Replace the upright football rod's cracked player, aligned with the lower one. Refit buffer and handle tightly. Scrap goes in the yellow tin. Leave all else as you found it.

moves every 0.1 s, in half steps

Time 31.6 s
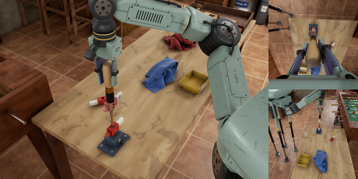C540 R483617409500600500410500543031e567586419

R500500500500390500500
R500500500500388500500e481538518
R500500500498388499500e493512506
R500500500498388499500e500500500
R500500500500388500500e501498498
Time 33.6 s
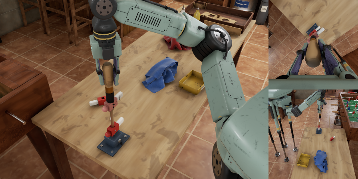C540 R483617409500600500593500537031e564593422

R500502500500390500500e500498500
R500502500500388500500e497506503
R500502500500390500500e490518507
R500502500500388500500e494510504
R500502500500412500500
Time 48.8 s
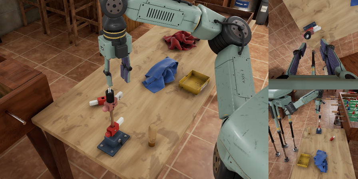C540 R488616409501600499586500550045e575584418

R446532504502510501500e456506504
R472558503e486520511
R490574502e503530517
R499574502e512530517
R500560500e509526513
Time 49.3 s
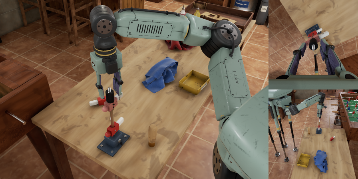C540 R483631409501600500588499548045e570589421

R500542500e507520510
R500522500e505510504
R499508502
hold
R500500500
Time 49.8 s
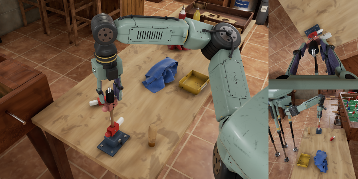C540 R483635409500600500588500548045e570591422

R500500500500500500460
R500500500500500500460
R500500500500500500460
R500500500500500500463
hold
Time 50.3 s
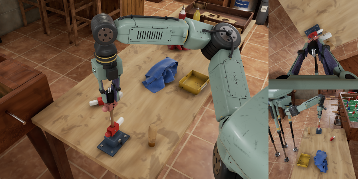C540 R483635409500600500588500548026e570591422

hold
hold
hold
hold
hold
R500486500
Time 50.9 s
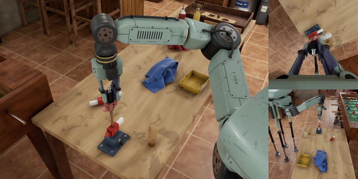C540 R483635409500600500588500548026e570591422

R500470500
R500450500
R500440500e495472487
R500434500e494468484
R504434502500502500500e497470483
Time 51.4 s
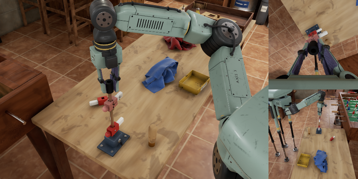C540 R483625409500600500588500548026e569586419

R518450515500504500500e509482489
R535464534500506500500e529492494
R559484558500510500500e555504501
R575496571500516500500e569512503
R584504580500518500500e576516502
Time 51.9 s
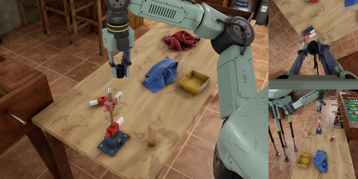C540 R494615419499600500591500541026e579585418

R585510583501518498500e573520498
R584522580501518498500e572524497
R575540571501518498500e564530498
R558570555500518500500e559538500
R540596538500518500500e549546504
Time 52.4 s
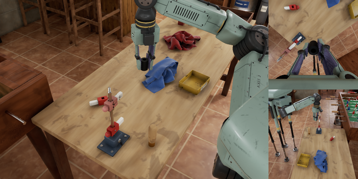C540 R514623438500600500597500526026e597592418

R521612521501516498500e536548508
R507612508500516500500e524548511
R502616501500518500500e519550511
R502618501500518500500e517550510
R502618501500518500500e516552509
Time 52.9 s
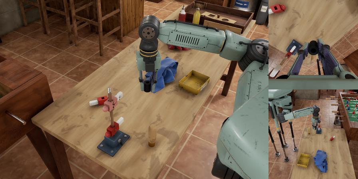C540 R517653441501600500599499511026e603605420

R500618500500518500500e511552509
R500616500502518501500e509554509
R500616500502516501500e507552508
R502602501501510503500e506548505
R500586500e500538504
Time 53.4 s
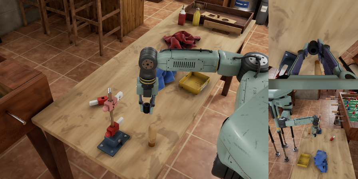C540 R517683441500600500600500497026e605619423

R500560500500502500500e498530504
R500540500e497518503
R502524501e502512501
R500516500
hold
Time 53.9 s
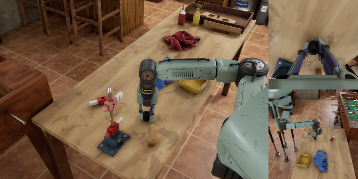C540 R517693441500600500600500496026e605624423

hold
hold
R500500500500500500521
hold
hold
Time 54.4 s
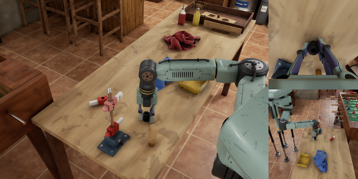C540 R517693441500600500600500496030e605624423

hold
hold
hold
R500494500
R500482500
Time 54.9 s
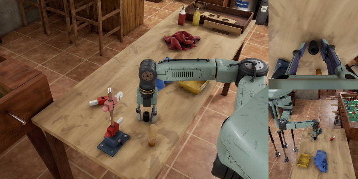C540 R517693441500600500600500496047e605624423

R500458500
R500432500
R500408500500502500495e501454494
R500394500500508500500e500442491
R498386499500514500500e496438489
